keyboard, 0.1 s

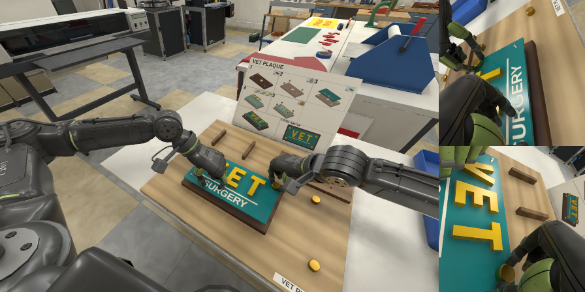R 173 458 304, 0 100 1, -45 -1 89, 10, tips 16 29 125, 16 63 126, 7 45 75, -10 41 67, -22 40 61. L -22 459 304, 1 100 1, -97 0 22, 22, tips 15 -21 124, 15 -72 125, 6 -43 74, -10 -40 66, -21 -39 59. Base. Camera 531, 0 70 71, 100 0 0

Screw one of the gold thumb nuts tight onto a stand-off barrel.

R> z6 thumb -1 -2 0 index 0 2 0 L> z3
